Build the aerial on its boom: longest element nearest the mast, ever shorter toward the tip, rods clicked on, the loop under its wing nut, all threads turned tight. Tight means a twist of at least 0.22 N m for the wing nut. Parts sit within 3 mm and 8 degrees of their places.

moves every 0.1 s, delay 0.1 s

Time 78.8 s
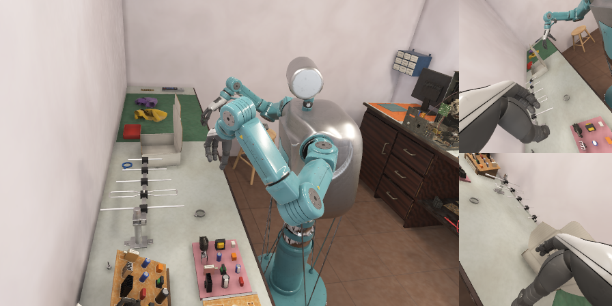C529 R493666627500600500414500449096t515488623i521606624m504606625e566656661 L509621448501600500555500416038t515480624i521427625m504427625e570622404

B485521548
B489515536
B494509522
B498504509
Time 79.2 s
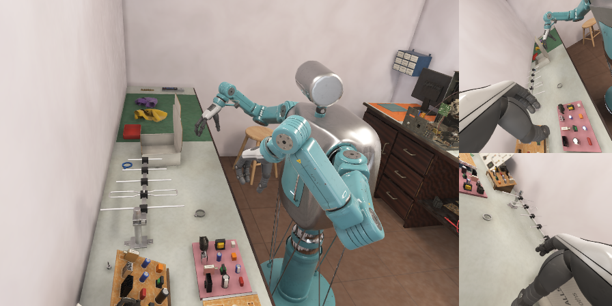C529 R489665603500600500421500438096t515488623i521606624m504606625e558656648 L530621427500600501566500425038t515480624i521427625m504427625e592622394

B503503509
B508508521
B513516537
L500501496500500500500 B517522550
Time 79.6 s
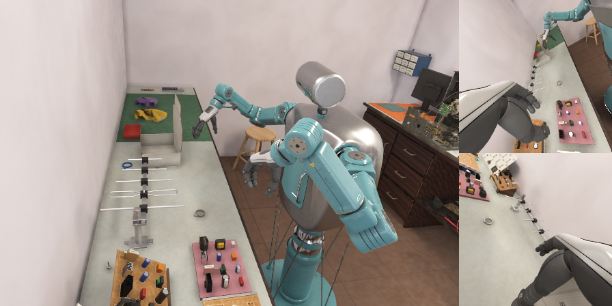C529 R484666594500600500425500434096t515488623i521606624m504606625e548656640 L533620421500600500569500428038t515480624i521427625m504427625e599622389

B520526560
L500500500 B522529566
B523531570
B523531570
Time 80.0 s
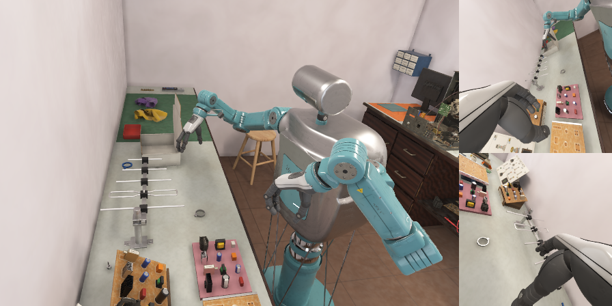C529 R469666553500600500439500421096t515488623i521606624m504606625e522656610 L550620393500600500582500442038t515480624i521427625m504427625e622622373

B522529567
B520526561
B517522551
B513517539
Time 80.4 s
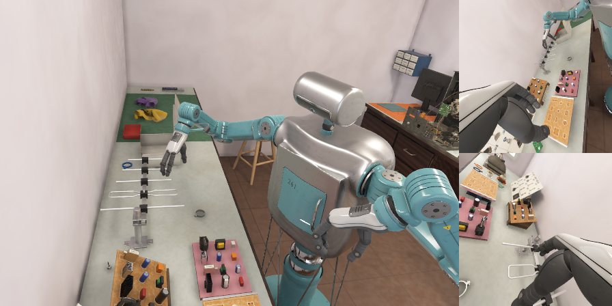C529 R461666508500600500456500410096t515488623i521606624m504606625e503656576 L574621367500600500592500460038t515480624i521427625m504427625e646622363

B509511526
B504505512
hold
hold
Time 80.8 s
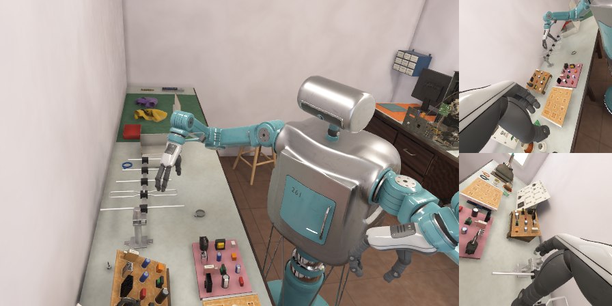C529 R461666493500600500462500408096t515488623i521606624m504606625e499656567 L583621360500600500594500466038t515480624i521427625m504427625e652622361

hold
hold
hold
Ri499500500m500496500
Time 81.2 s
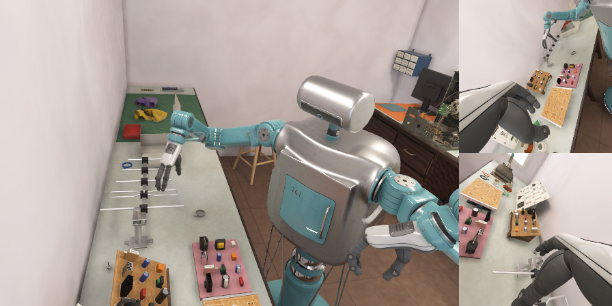C529 R461666494500600500462500408096t515488623i521606624m504606625e499656568 L582621360500600500594500466038t515480624i521427625m504427625e652622362

Ri497500500m500476497
Ri496500500m501450480
Ri495500500m502446456
Rm501468457
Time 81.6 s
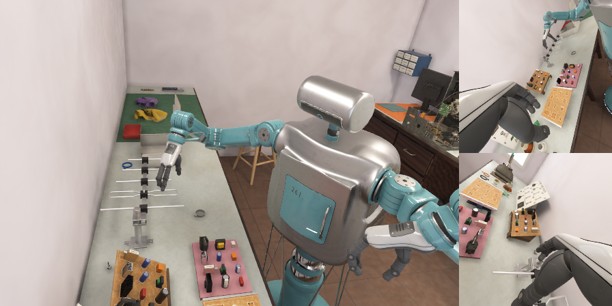C529 R461666494500600500462500408082t515488623i518605624m505565613e499656568 L582621360500600500594500466038t515480624i521427625m504427625e652622361

Rm501489475
hold
Rm501499495
hold
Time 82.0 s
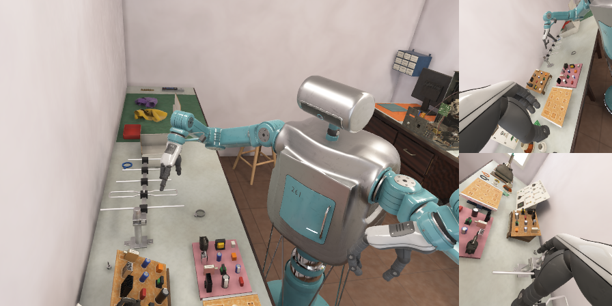C529 R461666494500600500462500408072t515488623i515605624m506544578e499656568 L582621360500600500594500466038t515480624i521427625m504427625e652622361

hold
hold
hold
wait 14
R494503491500503500500t500505502i500490502
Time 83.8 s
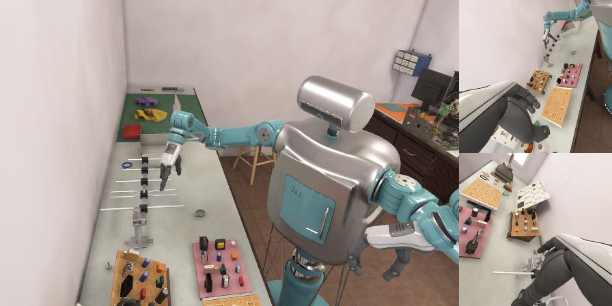C529 R461666494500600500462500408072t515488623i515605624m507544574e499656568 L582621360500600500594500466038t515480624i521427625m504427625e652622361

R487506481500507500500t500510502i500484502
R481511472500510500500t500512501i500485501
R479515465500512500500t500511500i500489500e484504473
R478519461500514500500i500489500e485514463
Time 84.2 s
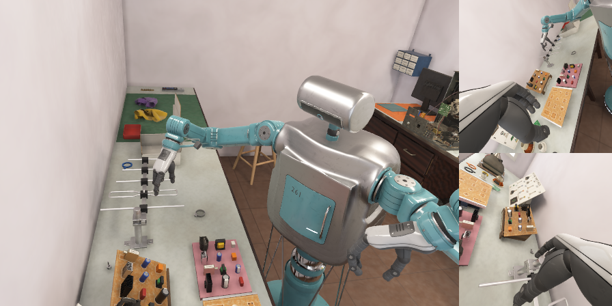C529 R454670483501600501450501414050t515501626i515587626m507544574e494655561 L582620361500600500594500466038t515480624i521427625m504427625e652622361

R477522459499515501500t500506499i500489500
R477525459499516501500t500510500i500489500
R478526461499516501500t500511500i500488500
R477527462500516501500t500511500i500488500
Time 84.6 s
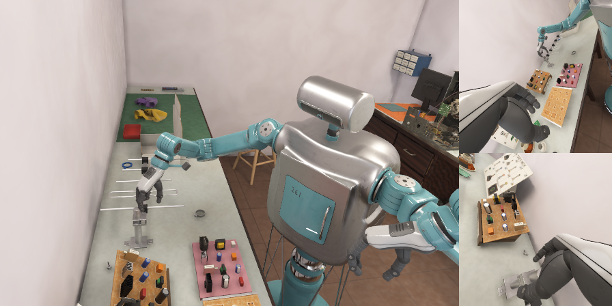C529 R444680466501600500432501427033t515511625i515573626m507544574e489662543 L582620361500600500594500466038t515480624i521427625m504427625e652622361

R476529463500516500500t500510500i500494500
R474530465500516500500t500510500i500496500
R472530468499516501500t500511500
R470529471499515501500t500503499i500494498
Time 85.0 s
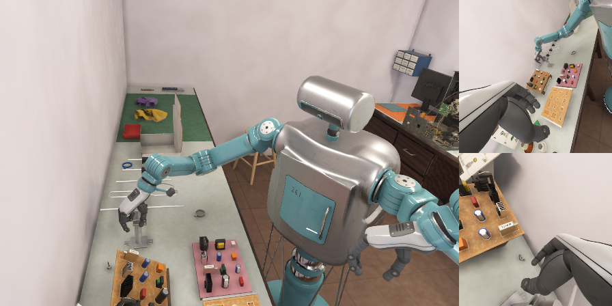C529 R433692452501600500417501445017t515524625i515566626m507544574e489666525 L582621360500600500594500466038t515480624i521427625m504427625e652622361

R468529475500514501500t501515496i502483495m500500498
R470527481500511501500t500503500i500501500m499500500
R474524487500509501500t501508499i501496499m500500499
R481519493499506501500t499497501i499509502m500500501
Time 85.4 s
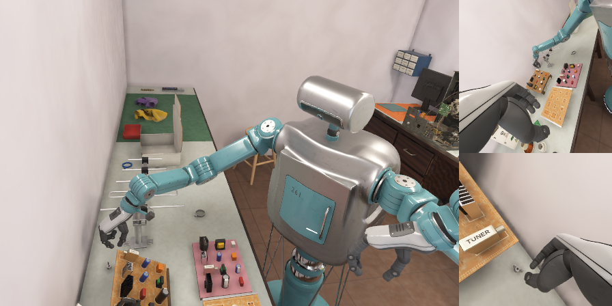C529 R421703444501600501409501459005t516532623i516559624m506544574e489663509 L582621360500600500594500466038t515480624i521427625m504427625e652622361

R488514497499504501500t499497501
R494510500
R498506500500501500500
R500504500
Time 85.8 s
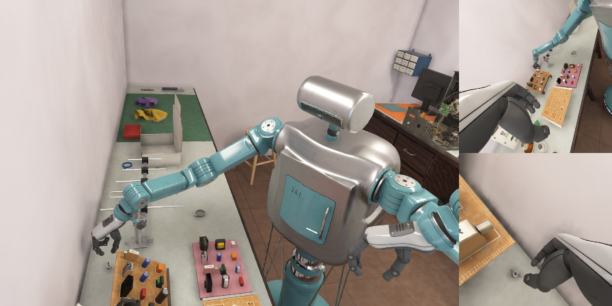C529 R417707443500600500407500463011t515529624i515564625m506544574e489662506 L582621361500600500594500466038t515480624i521427625m504427625e652622361

hold
hold
hold
R500505501500497500500
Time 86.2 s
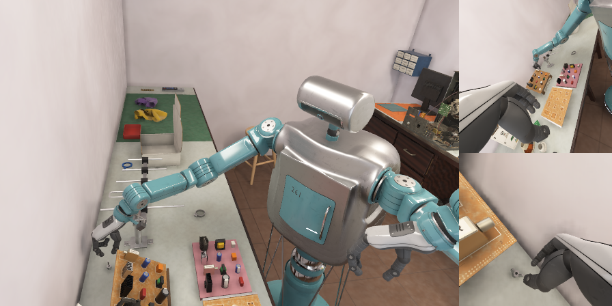C529 R417708443500600500407500463011t515528624i515565625m506544574e490663506 L582621360500600500594500466038t515480624i521427625m504427625e652622361

R500510501500493501500
R499513502500491501500
R499514502500490500500
R500514502500492500500
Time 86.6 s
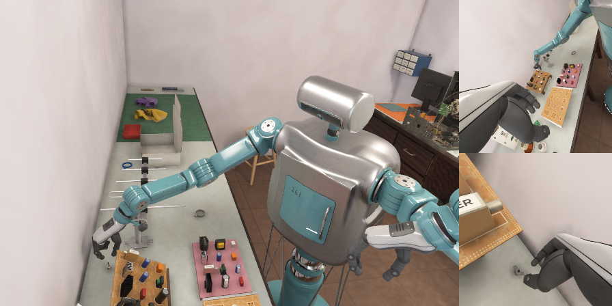C529 R417713444500600500412500452011t515528624i515565625m506544574e490664507 L582621361500600500594500466038t515480624i521427625m504427625e652622361

R500512501500495500500
R500511501500497500500
R500510500
R500508499
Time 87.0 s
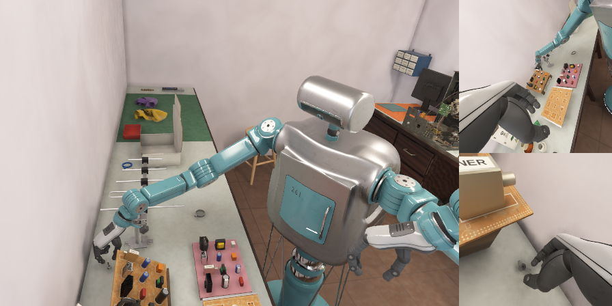C529 R417718444500600500415500447011t515528624i515565625m506544574e490664507 L582621360500600500594500466038t515480624i521427625m504427625e652622361

R500505499
hold
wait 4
R500500501
hold
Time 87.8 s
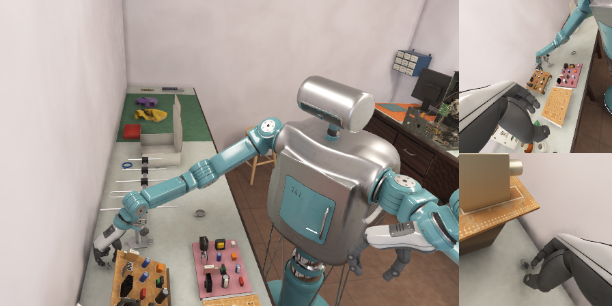C529 R417719444500600500415500447011t515528624i515565625m506544574e491664506 L582621360500600500594500466038t515480624i521427625m504427625e652622361

hold
hold
Rt500506500i500496500
hold
Rt500506500i500496500
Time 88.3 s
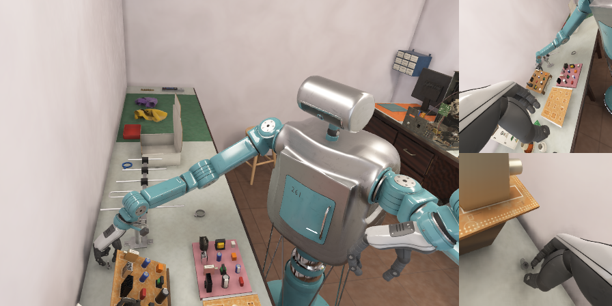C529 R417719444500600500415500447006t515533625i516562625m506544574e491664506 L582621360500600500594500466038t515480624i521427625m504427625e652622361

Rt500505500i500496500
Rt500505500i500496500
Rt500505500i500496500
Rt500505500i501495500
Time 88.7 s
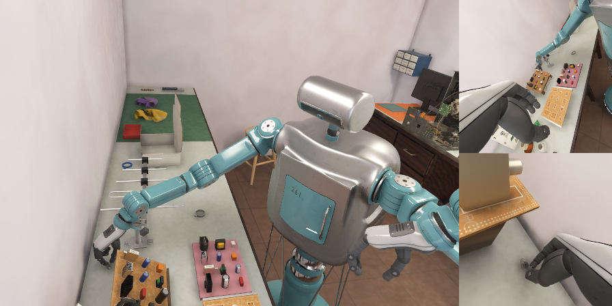C529 R417719444500600500415500447000t515538625i516557625m506544574e491664506 L582621360500600500594500466038t515480624i521427625m504427625e652622361

Rt500505500i501495500
R500494501500499500500t500502500i500498500
R501484501500498500500t501506498i501495498m500500499
R500472505500495500500t501511496i501490496m500500497
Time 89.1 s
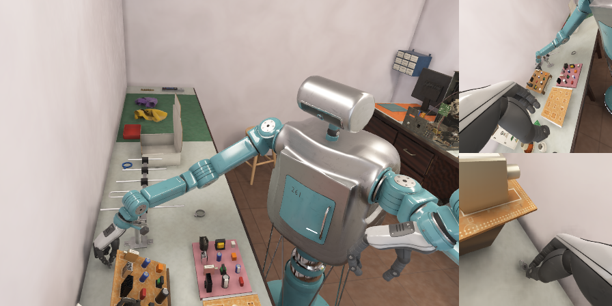C529 R417716444500600500416500446000t515541625i516555626m506544574e490664508 L582621360500600500594500466038t515480624i521427625m504427625e652622361

R499461510499491500500t501514494i502487494
R498455517499487500500i502488495m500500497
R499454523500483500500t502513495i503487495m500500497
R500458527500481500500i502487495m500500497
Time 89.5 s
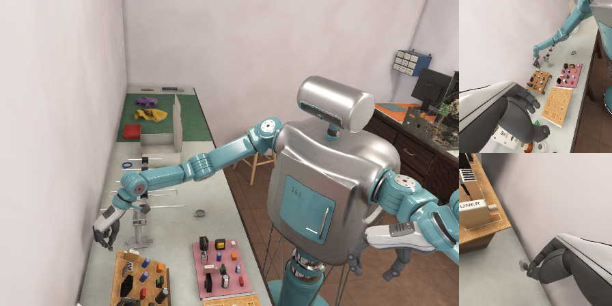C529 R417698451499600499427499432000t515542624i517555625m506544570e486661517 L582621361500600500594500466038t515480624i521427625m504427625e652622361

R501464531499481500500m500500497
R503471534499481500500
R504477536499480500500m500500497
R505481538499480500500
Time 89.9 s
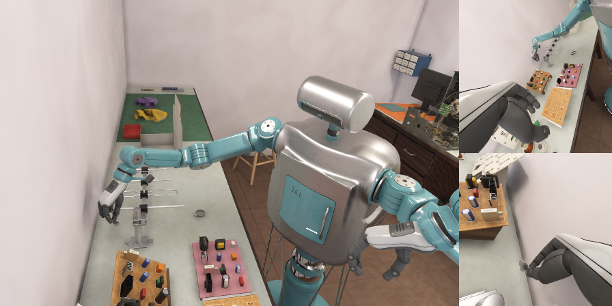C529 R418685465498600498449497414000t515542624i516555625m507544567e484656529 L582621361500600500594500466038t515480624i521427625m504427625e652622361

R507485541499481500500m500500497
R509489543499481500500
R511491544498481500500
R512493545498481500500m500501498
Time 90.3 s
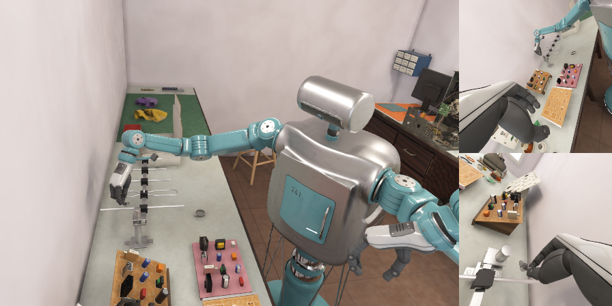C529 R422680482498600495475495403000t515542624i516555625m507544564e485653542 L582621360500600500594500466038t515480624i521427625m504427625e652622361

R514494546498481500500
R514495543498482499500
R514496537498484499500
R511500528498487499500
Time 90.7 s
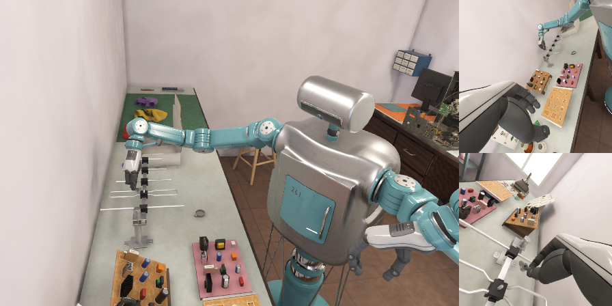C529 R428677500500600491501491400000t515542624i516555625m507545563e487651552 L582621361500600500594500466038t515480624i521427625m504427625e652622361

R507504518499491499500e503496509
R504506510500495499500
R501506504500497500500
R500505501
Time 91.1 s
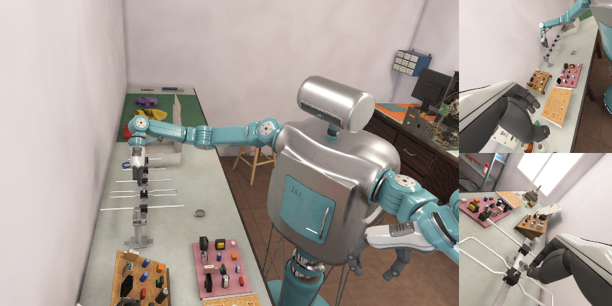C529 R430679505501599490510490401000t515542624i516555625m507545562e488650555 L582621360500600500594500466038t515480624i521427625m504427625e652622361

hold
hold
hold
R501503499
R501506499
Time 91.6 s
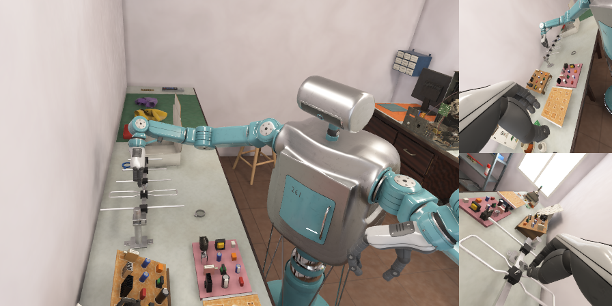C529 R430680505501599490511490401000t515542624i516555625m507545562e488650555 L582621360500600500594500466038t515480624i521427625m504427625e652622361

R500507499
R500506500
R500506500
R500505500
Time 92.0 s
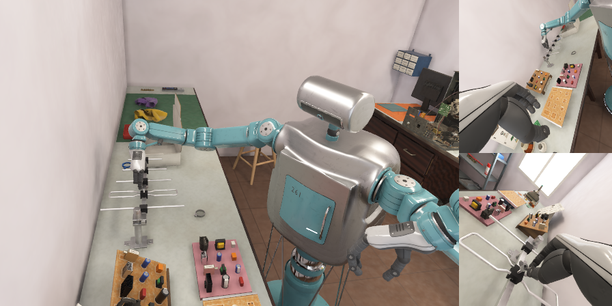C529 R430683505501599490511490401000t515542624i516555625m507545562e489652555 L582621360500600500594500466038t515480624i521427625m504427625e652622361

R500505500
R500505500
R500505501
R501504501
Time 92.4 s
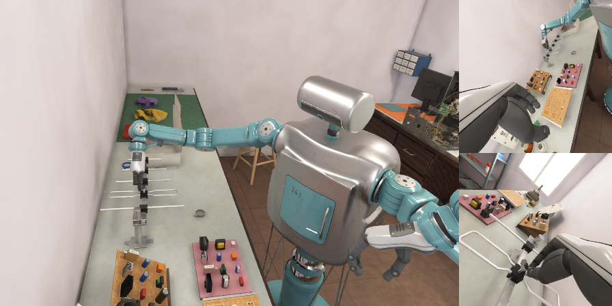C529 R430684505501599490511490401000t514542624i516555625m507545562e489652554 L582621360500600500594500466038t515480624i521427625m504427625e652622361

hold
Rt504512496
hold
R501500501
